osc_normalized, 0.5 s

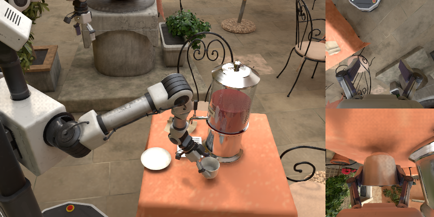R 505 -559 68, 22 -67 -71, 95 30 0, 74. L 564 247 444, 0 0 -100, 0 100 0, 96. Camera -323 -917 1082, 63 48 -61, 61 -80 1

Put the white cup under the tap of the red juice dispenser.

[0.224, 0.648, -0.001, -0.001, 0.005, -0.328, -0.35, -0.001, 0.005, 0.000, 0.000, 0.000, 0.000, -1.00]
